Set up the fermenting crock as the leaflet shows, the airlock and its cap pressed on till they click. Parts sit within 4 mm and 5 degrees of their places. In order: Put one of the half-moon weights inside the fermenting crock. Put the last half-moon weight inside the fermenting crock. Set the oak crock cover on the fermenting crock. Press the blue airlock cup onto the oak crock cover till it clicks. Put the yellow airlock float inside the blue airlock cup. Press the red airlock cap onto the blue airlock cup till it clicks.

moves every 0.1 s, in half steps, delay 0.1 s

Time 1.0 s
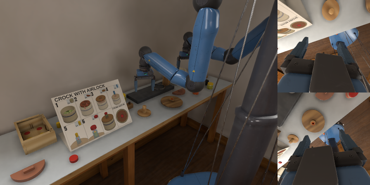C527 R587608566500600500599500515094e638567507 L509619495500600500599500515094e569585449

hold
L481494503501494502500
L450486507503486505500
L420480510506476508500
L402478512507470510500
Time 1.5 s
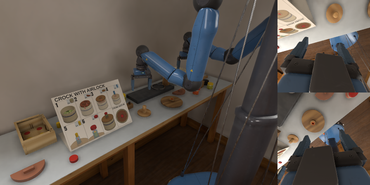C527 R587609566500600500599500515094e638567507 L499616497496600502597503526094e563585453

L393474513508470512500
L392470514508468509500
L395468512506468506500
L400464512504468502500
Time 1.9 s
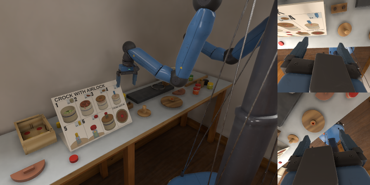C527 R587609566500600500599500515094e638567507 L472610500489599506586506551094e547582461

L401460513503468498500
L401458513500468493500
L402458512499470491500
L404458511497470492500
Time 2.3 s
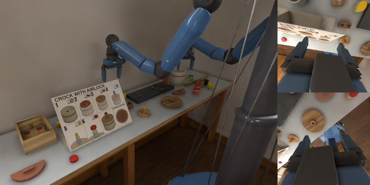C527 R587609566500600500599500515094e638567507 L450600503494600504571502570094e525572469

L405458513497468492500
L405456513497468492500
L416460511498472494500
L433468508498478497500
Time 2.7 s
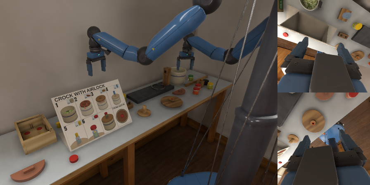C527 R587609566500600500599500515094e638567507 L432593505499600501555500584094e504554475

L460480505498486497500
L485492503
hold
hold
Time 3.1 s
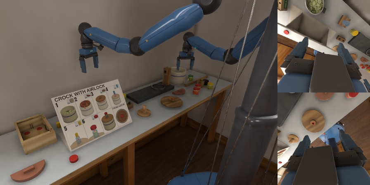C527 R587609566500600500599500515094e638567507 L426590505501600500549500587094e499547477

hold
hold
hold
R500510500e500512500 L500510500e502512499
R500526500e500528500 L500526500e502530499
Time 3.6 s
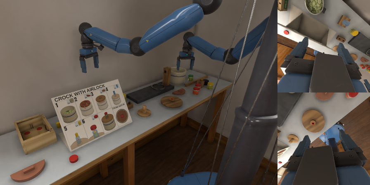C527 R587609566500600500599500515094e638568507 L427590506500600500550500587094e499549477

R502542499e500540500 L502542499e502542499
R500550500e502542499 L500550500e502544499
R500548500e502542499 L500548500e502542499
R500542500e502540499 L500542500e502542499
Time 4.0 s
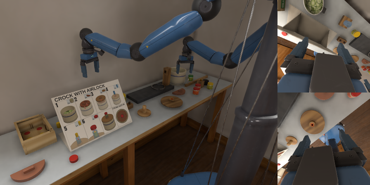C527 R587620566500600500599500515094e638577507 L427602506501600500550500587094e500558477

R500538500e500540500 L500538500e500540500
R502534499e500540500 L500532500e500540500
R502522499e498534501 L500520500e498534501
R500506500
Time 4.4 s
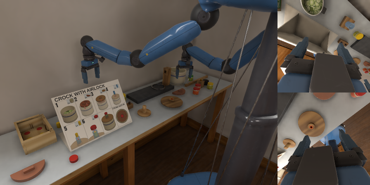C527 R587627566500600500599500515094e638586507 L427609506500600500550500587094e499566477

hold
hold
hold
hold
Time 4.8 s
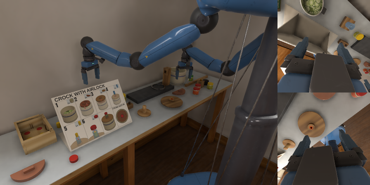C527 R587627566500600500599500515094e638586507 L427609506500600500550500587094e499566477

R533508507500500500478 L478482503500496500460
R568518515 L454466507500490500460
R591524521 L449460510501490502460
R601524522 L460464508499492503500
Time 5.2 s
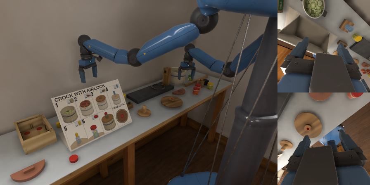C527 R596630568500600500599500515094e645590506 L420604507501600500546500589094e493556479

R604524522 L476478504499494503460
R605526524 L493492500500498500464
R603526525
R602526523
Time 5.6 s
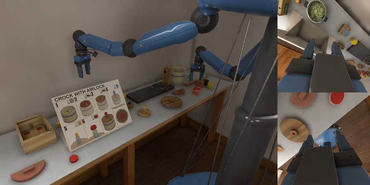C527 R620635574500600500599500515072e656594504 L416600507500600500543500590040e490550479

R602524523
R604524522 L500500500
R604526522
R602526523
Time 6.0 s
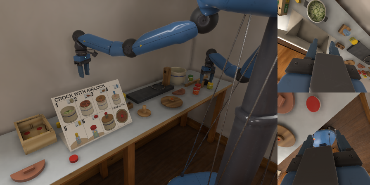C527 R645642580500600500599500515072e665596503 L416600507500600500543500590040e490550479

R603524525
R600524524
R585520520
R567516513
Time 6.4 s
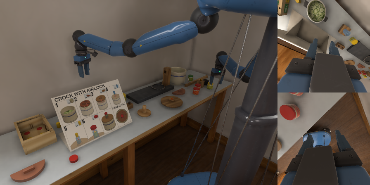C527 R665647584500600500599501515072e672595506 L416600507500600500543500590040e490550479

R538508506
hold
hold
hold
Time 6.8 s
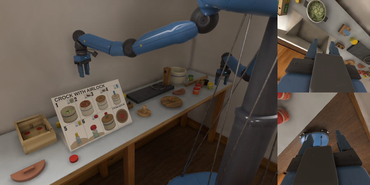C527 R672648586500600500599500515072e673595506 L416600507500600500543500590040e490550479

hold
R500500500
B500502501
B498506504
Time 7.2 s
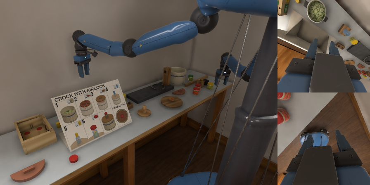C527 R671648586500600500599500515072e673595506 L416600507500600500543500590040e490550479

B497512507
B495519511
B493526515
B491532518
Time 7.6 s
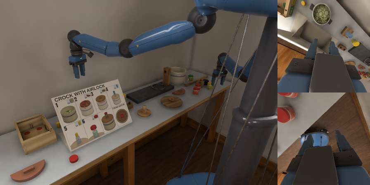C527 R656649584500600500598500519072e663595504 L404600495500600500539501592040e481550471

B490536521
B489539523
B489542525
B488544525
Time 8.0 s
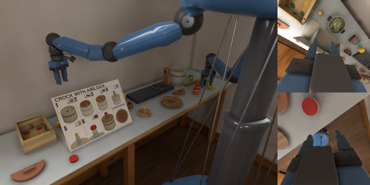C527 R632648579500600500597500525072e642595499 L386600474500600500533500594040e463550454

B488545526
B487545527
B488544527
B488542525
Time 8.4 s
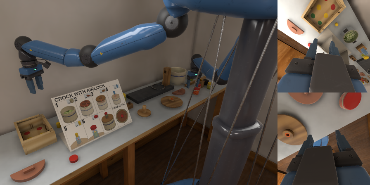C527 R601648570500600500594500533072e618595492 L365601445500600500525500597040e443550431

B489540523
B490536521
B492531519
B493526516
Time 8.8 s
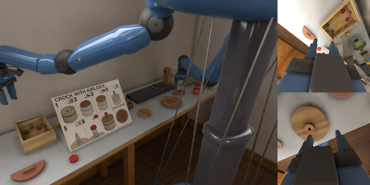C527 R577648561500600500592500539072e599595484 L349601420500600500519500598040e429550412

B495521512
B496514508
B498508505
hold
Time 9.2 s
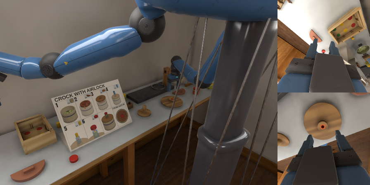C527 R567648556500600500591500542072e591595481 L343601409500600500516500599040e423550404

hold
hold
hold
hold
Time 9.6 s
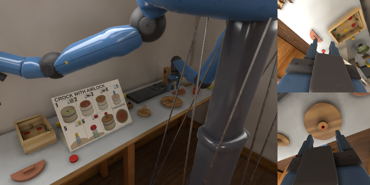C527 R568648557500600500591500542072e592595481 L344600411500600500516500599040e423550404

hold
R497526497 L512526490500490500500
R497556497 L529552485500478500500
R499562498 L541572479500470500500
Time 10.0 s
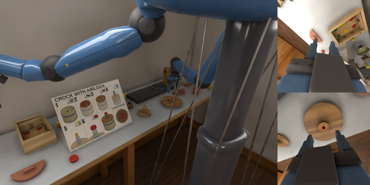C527 R567656556500600500591500542072e591595480 L348608408500600500505500600040e426556403

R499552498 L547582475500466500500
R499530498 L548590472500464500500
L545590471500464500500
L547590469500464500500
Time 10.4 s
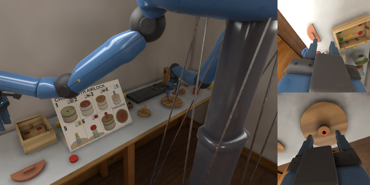C527 R567662556500600500591500542072e591595480 L358628402500600500478500597040e436572400

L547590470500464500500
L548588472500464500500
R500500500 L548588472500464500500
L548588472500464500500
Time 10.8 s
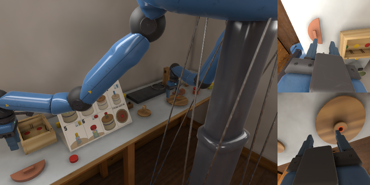C527 R567661556500600500591500542072e591595480 L367646396500600500454500589040e447583397

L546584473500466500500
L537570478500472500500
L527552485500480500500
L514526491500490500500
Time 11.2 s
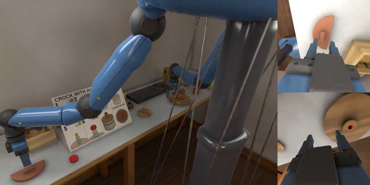C527 R567661556500600500591500542072e591595480 L376662391501600500436500577040e454588395

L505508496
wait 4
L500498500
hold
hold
